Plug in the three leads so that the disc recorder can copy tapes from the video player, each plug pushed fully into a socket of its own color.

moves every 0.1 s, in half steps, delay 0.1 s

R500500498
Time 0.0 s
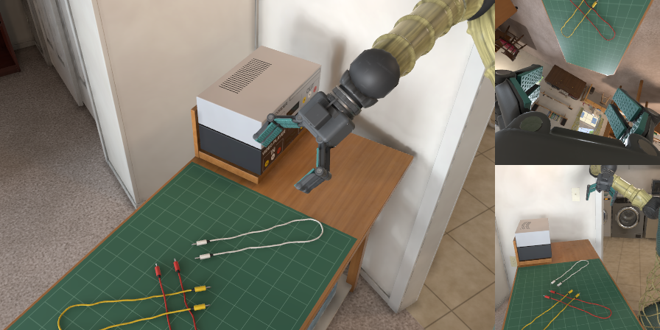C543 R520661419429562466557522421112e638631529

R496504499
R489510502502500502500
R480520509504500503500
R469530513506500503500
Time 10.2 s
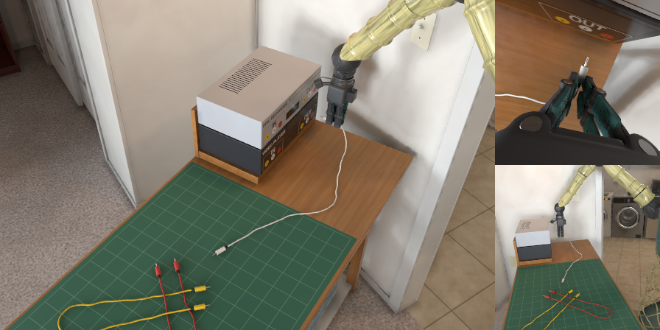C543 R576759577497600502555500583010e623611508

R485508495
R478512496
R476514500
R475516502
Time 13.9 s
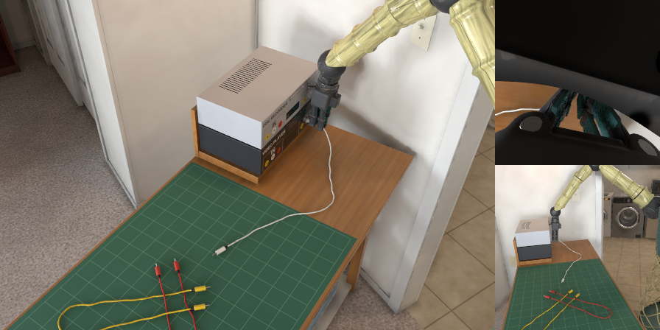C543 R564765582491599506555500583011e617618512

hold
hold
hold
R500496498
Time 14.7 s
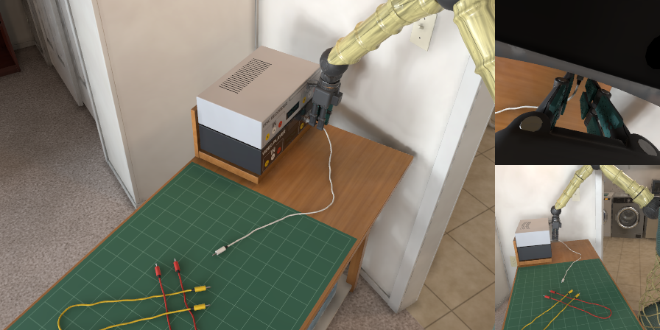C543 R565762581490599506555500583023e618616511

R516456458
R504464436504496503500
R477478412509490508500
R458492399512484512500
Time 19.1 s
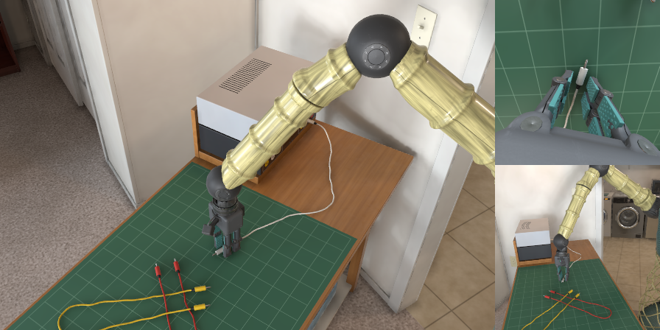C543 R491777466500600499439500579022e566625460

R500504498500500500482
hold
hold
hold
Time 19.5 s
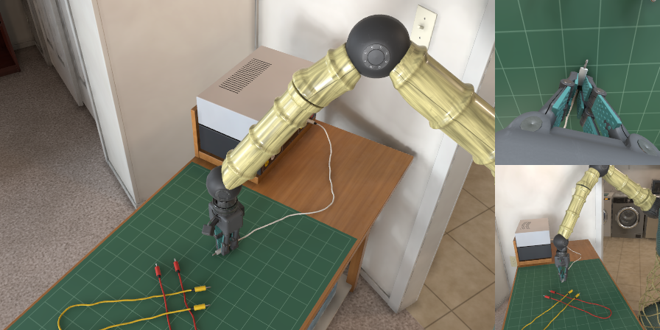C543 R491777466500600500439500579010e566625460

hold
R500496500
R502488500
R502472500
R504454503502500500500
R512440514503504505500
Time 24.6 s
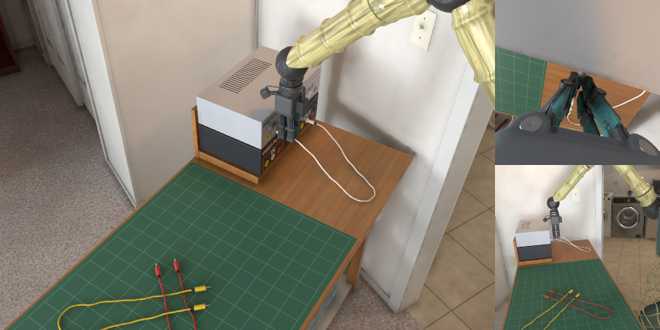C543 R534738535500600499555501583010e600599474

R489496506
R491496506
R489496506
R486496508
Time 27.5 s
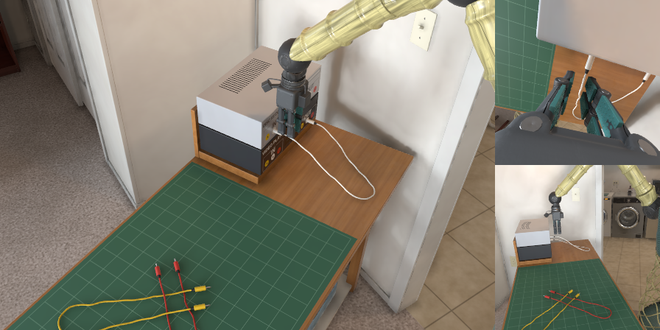C543 R535729529499600501557500582023e604592466

R437524399521544520500
R433528400519558528500
R436528405513570529500e441520367
R438528407503574527500
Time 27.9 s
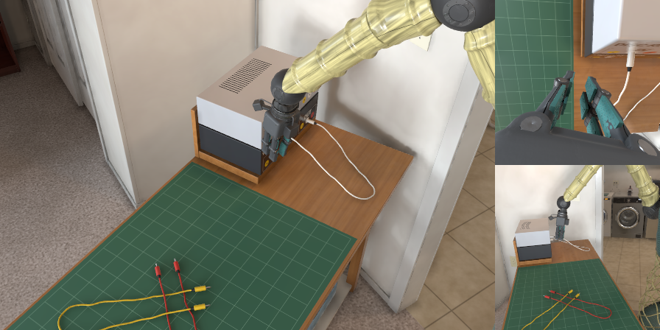C543 R520734506486597520584501554023e589593431

R434530406492576521500
R433532402483578515500
R431532398477580512500e448558405
R435530403473578511500e464542451
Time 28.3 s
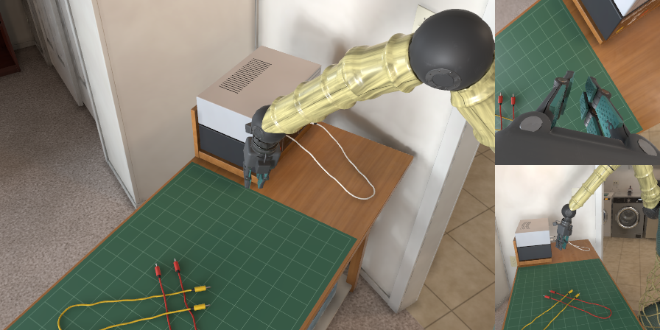C543 R508739488485596523599514504023e578602410

R447526421476564510500e484518501
R474514463487534506500e502492543
Re515476564
Re520472569
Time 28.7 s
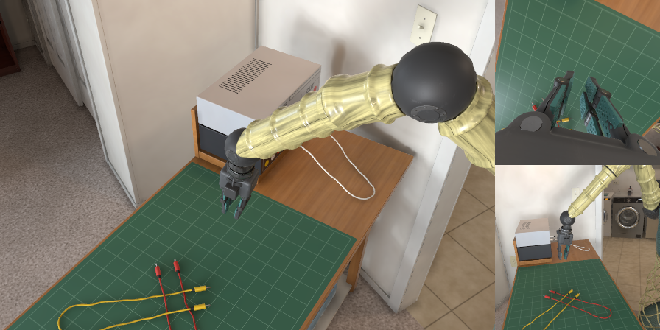C543 R497745471488598515589517458023e574607406

Re518476566
Re517480562
Re515484560
Re515488560
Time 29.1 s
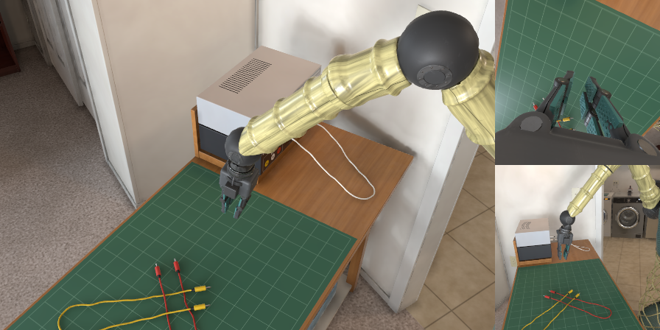C543 R497745472488598515589517458023e578601423

Re516490558
Re516492558
Re514494557
R495500493498506500521e509498549
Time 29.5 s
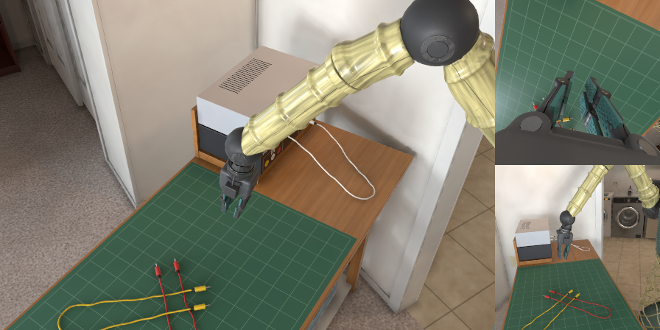C543 R497745472488598515589517458023e581600435

R471512456491536504500e482516499
R444528417482568509500
R430534396481580505500
R430534394482580499500
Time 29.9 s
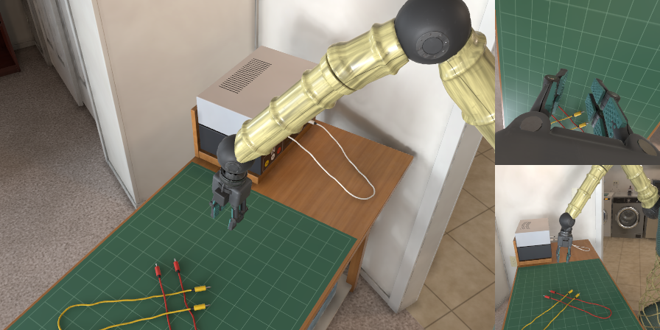C543 R490748463488599511574516435044e577603432

R435534401485568493500
R440538408486554489500e446568439
R446540419489538492500e456562461
R455538435493522495500
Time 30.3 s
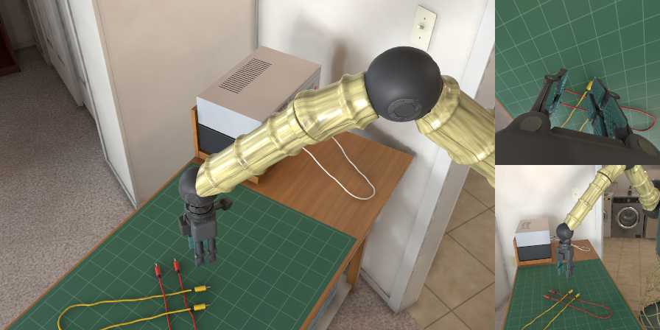C543 R476755441497600503531504405044e564617414

R470536454496510499500
R481532470498506502500
R491526484
R497516495
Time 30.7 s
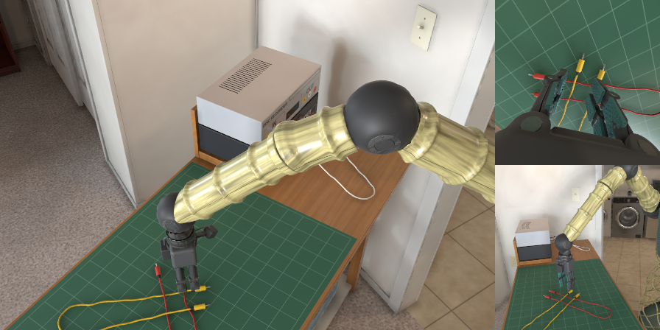C543 R468764430500600500519500402044e558628408

hold
hold
hold
hold
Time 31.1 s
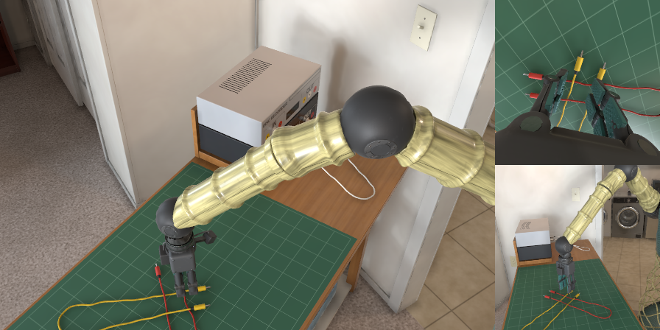C543 R468766429500600500519500402044e557629408

hold
R500502502
hold
hold
hold
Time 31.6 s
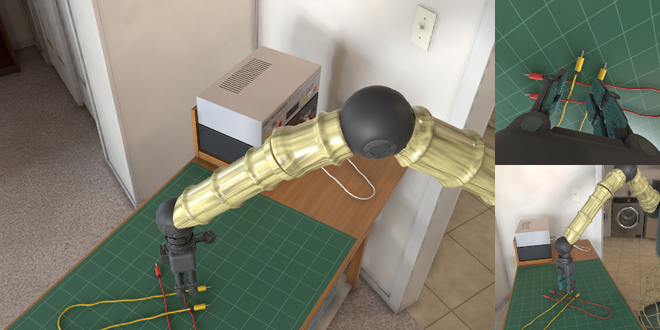C543 R467766429500600500519500402044e557629408

R506500501500500500481
R511504504
R517512509
R523520510
R521530510
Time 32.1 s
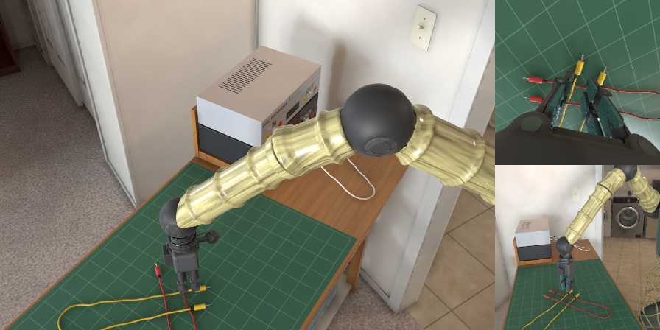C543 R470767430500600500519500402025e557629409

R517536507
R511534504
R504526501500502500500
R500516500
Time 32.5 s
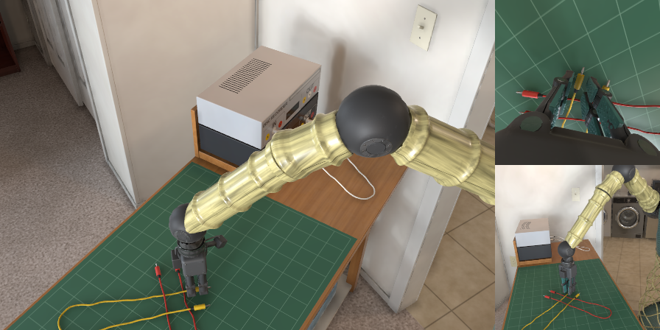C543 R473775432500600500519500402025e555631410

R498510500
R494504499
R489502496
R483502495
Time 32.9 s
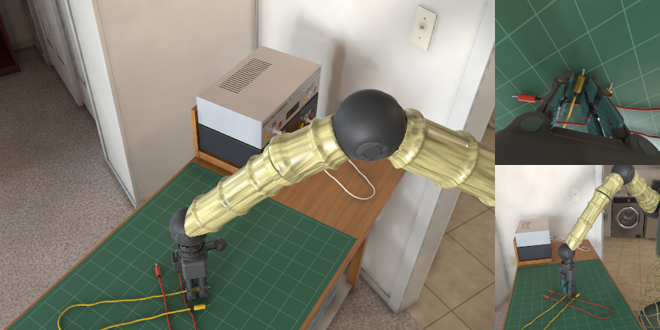C543 R473777432500600500519500402025e554633411

R481502494
R482502497
R488502498
R494504499
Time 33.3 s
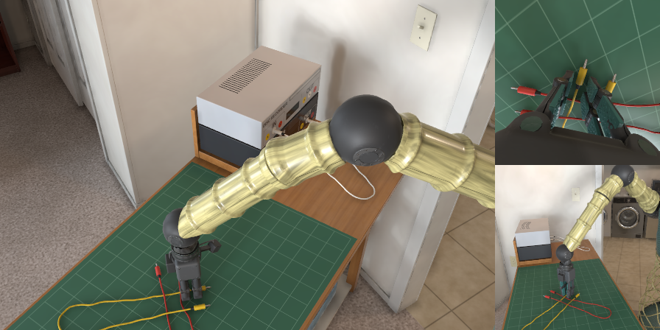C543 R469777431500600500519500402025e553635410

R498506500
hold
R498506500502500500490
R498506500502500500490
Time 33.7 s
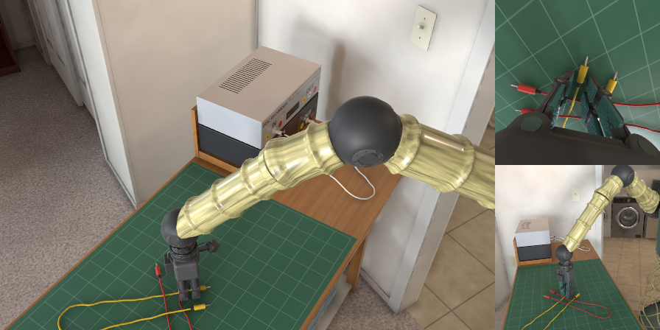C543 R469777431500600500519500402025e553635410

R498508500500500500490
R500506502500500500492
R500506502500500500485
hold
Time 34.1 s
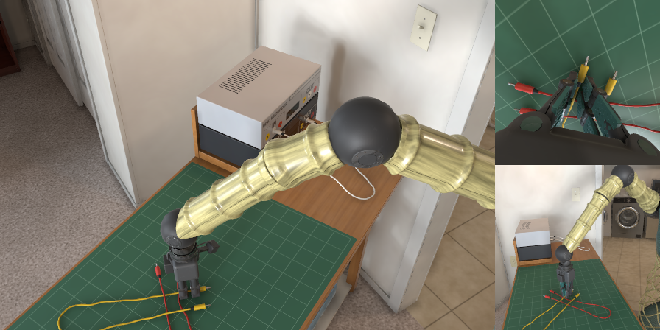C543 R468777431500600500519500402011e553635410

hold
hold
R500498500
R500490498
R497472493e509484498
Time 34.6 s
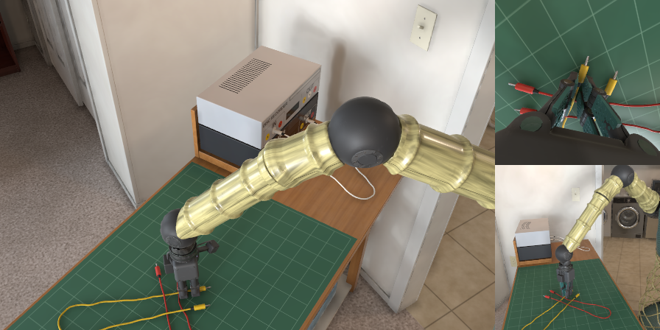C543 R468777431500600500519500402010e553635410

R494454487e515474495
R491438480502494502500e520466489
R487428473501486506500
R481416462499474514500
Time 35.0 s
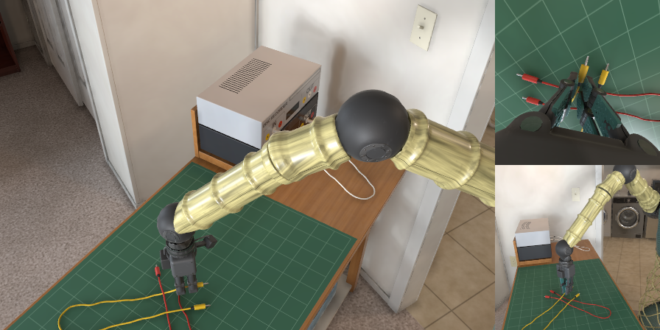C543 R467768428499600500521501402010e556630408

R478410453500462520500
R475408449502454525500
R472410444504450525500
R470414442507450526500
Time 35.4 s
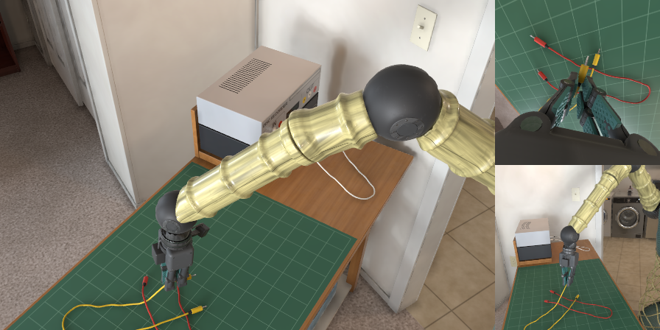C543 R462749419484599499546506411010e565617407

R470420440509454526500
R472430442509464520500e528468503
R475442447505474515500e520478500
R477456457502482511500
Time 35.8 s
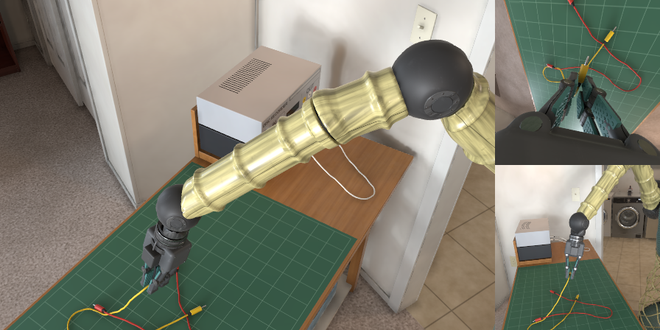C543 R455731406468595498570522432010e573608407

R484468467501490504500
R490478478
R494488487
R497496493500500502500
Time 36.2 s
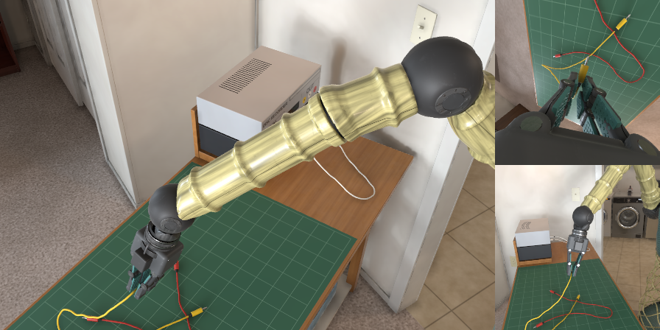C543 R452723398464593496575527439010e575606405

hold
hold
hold
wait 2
R500498500
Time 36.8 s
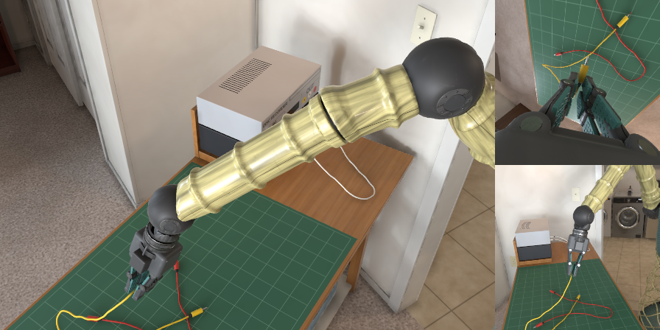C543 R451723397463593496574527439010e575606404

hold
R508502503
R517504509
R530508516
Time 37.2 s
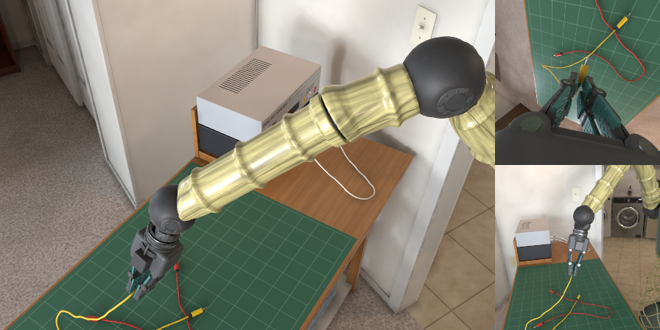C543 R452723398463593496574527439010e575606404

R545512522
R561518532502498498500
R576522538504496499500
R589526547507494497500
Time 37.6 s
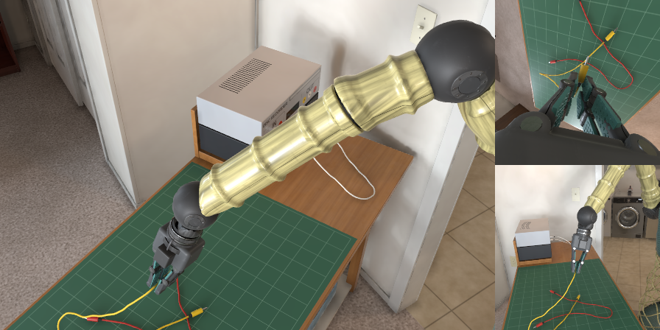C543 R463726403463593497575528440010e580601407

R598528553507492495500e539464534
R603528558509488496500e539466540
R605528562511484496500e539468532
R605528562513482494500e538472527
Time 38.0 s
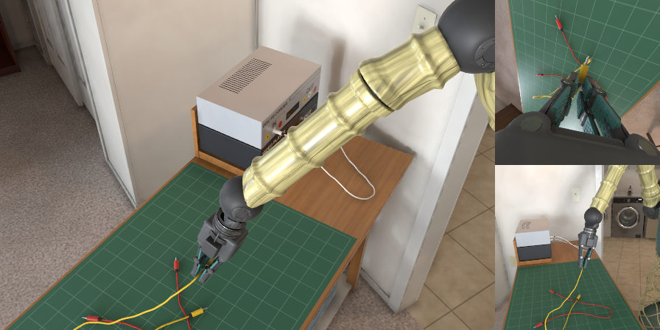C543 R488733417464593499581531450010e591591416

R605528562516480493500e536474527
R602526566516476493500
R601522569516474493500
R600522573514474490500
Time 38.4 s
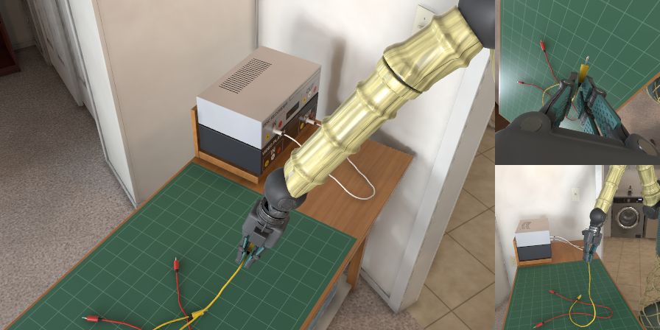C543 R508738429467594503589532466010e597587421

R596520577512472488500
R593516580511472486500
R590514586510472481500
R588510587510472479500e533494575
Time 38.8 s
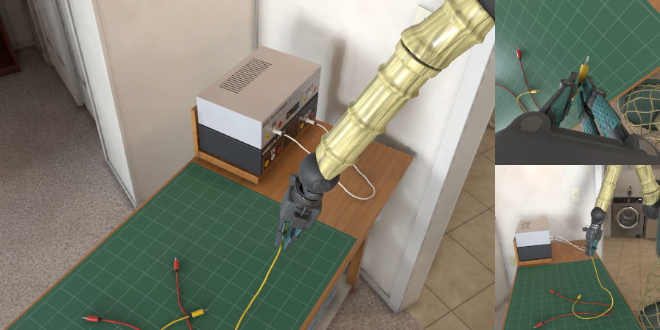C543 R530743446474597505596526488010e604583433

R587510589508472477500
R589510592508472477500
R589510592506472477500
R587510589506472477500
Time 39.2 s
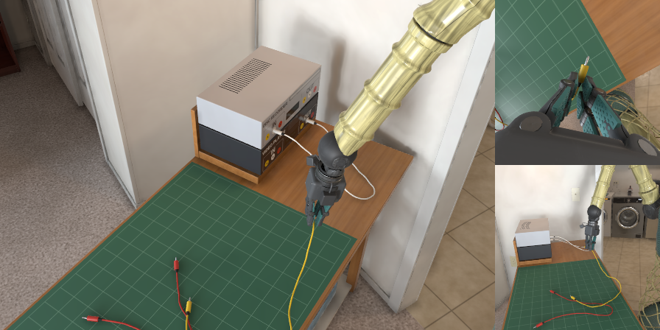C543 R552746468490599506599509514010e615582455

R587510589506472477500e537506566
R587510591504470478500e541508566
R587510593504470480500e541508563
R585508593503472482500e548508560
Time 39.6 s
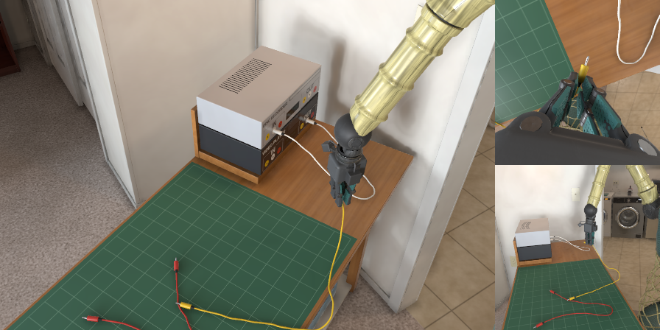C543 R571748487503600507593494536010e625584471

R582506596503472486500e554510559
R577504602502470490500e564512563
R570504604501470492500e566514561
R561502609499472496500e548512539
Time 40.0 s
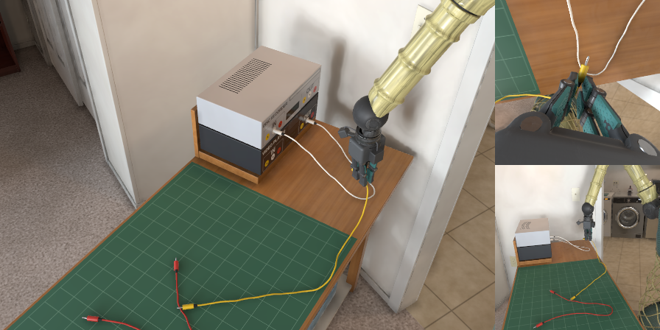C543 R587750505508599508583489554010e637586483

R552498615496472497500e529508522
R539496619496472499500e520510522
R528496623497474504500e517516528
R507496625497478506500e504522533
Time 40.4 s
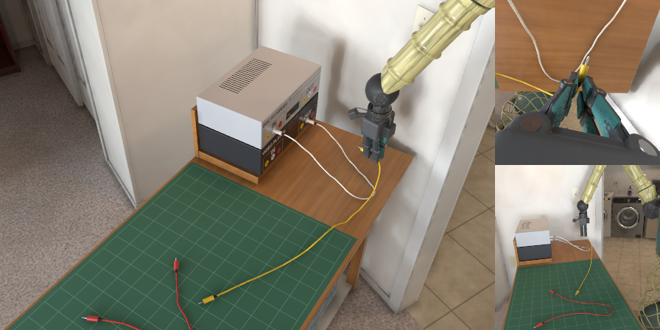C543 R597750530507600505570492571010e647589492

R481496623497480508500e487528536
R448498606497484508500e459532533
R419502589499486508500e454542540
R401512571501490506500
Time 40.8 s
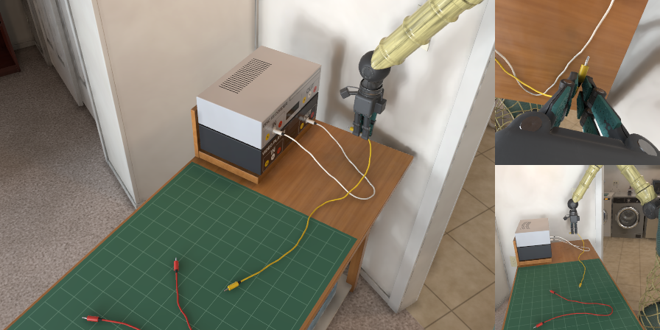C543 R591751555501600502559498581010e645596500

R402524557501494506500
R414536545501496504500
R432544538
R450542529
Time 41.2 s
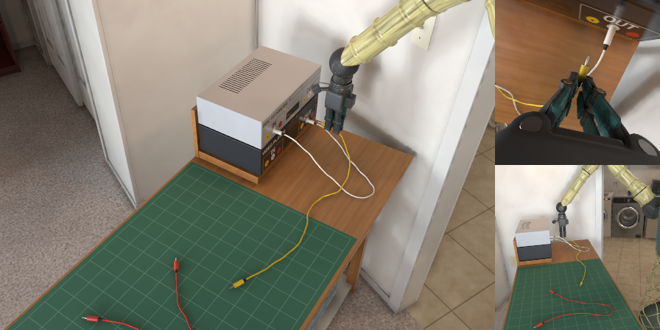C543 R572757567498600501555500583010e634608510

R463534522502500502500
R475522514
R484510507500500502500
R493502503
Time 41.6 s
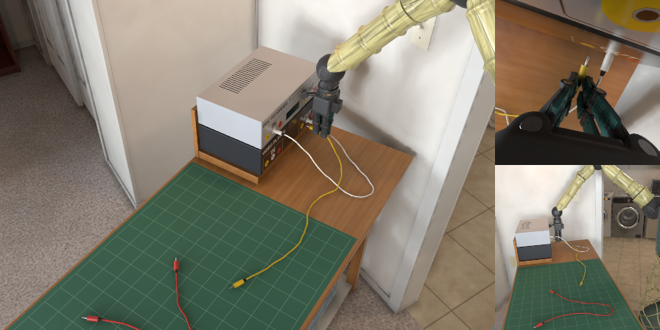C543 R565764572498600502555500583010e627617515

hold
hold
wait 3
R498498498
hold
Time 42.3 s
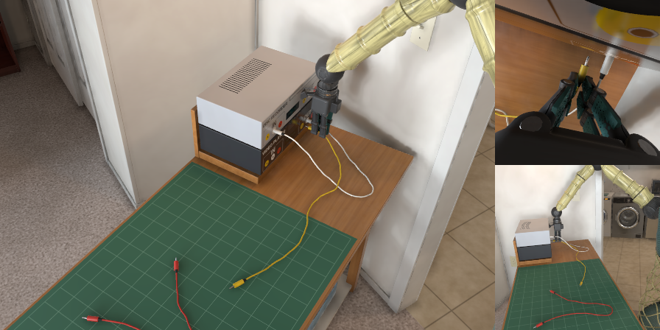C543 R564765572497600501555501583010e627618516

hold
R500498498
R497498495
R493498495
R490498498
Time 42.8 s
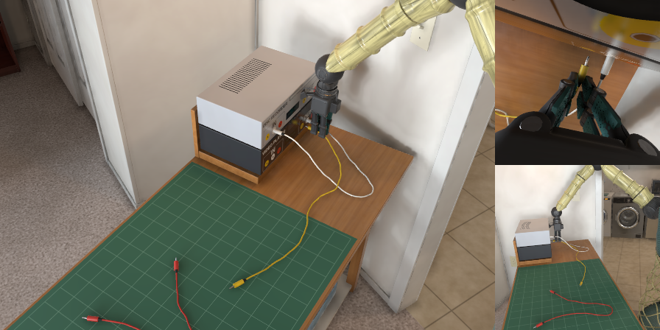C543 R563765571497600501555501583010e626618516

R491498502
R491500504
R491500504
R491498504504500503500
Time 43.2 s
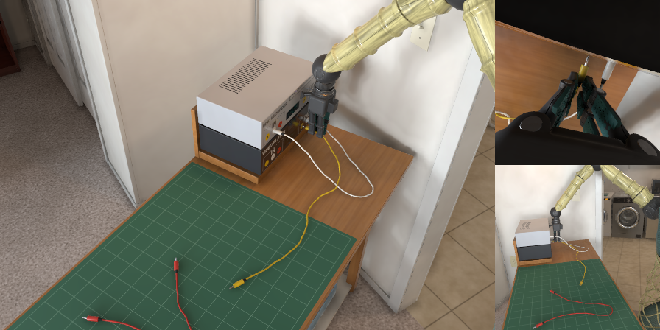C543 R561765572497600501555501583010e625619516

R493496503505500507500
R493494503506500509500
R491492506508500512500
R488492508
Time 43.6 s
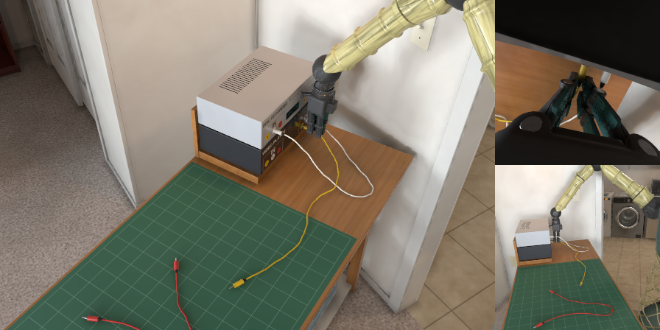C543 R560765573493600504555500583011e626618516

R489494506
R484496507
R482496511
R482496511
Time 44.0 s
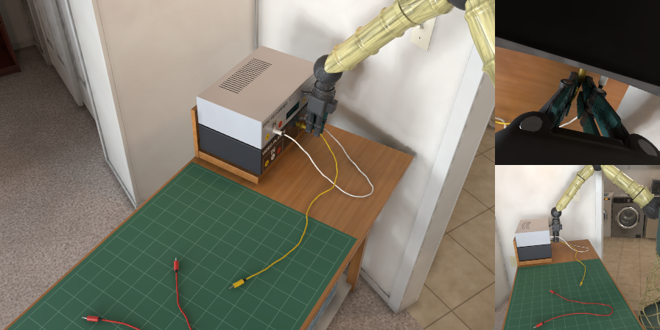C543 R560765573492600505555500583011e626618516

hold
R491496504
R498494500
R503494496
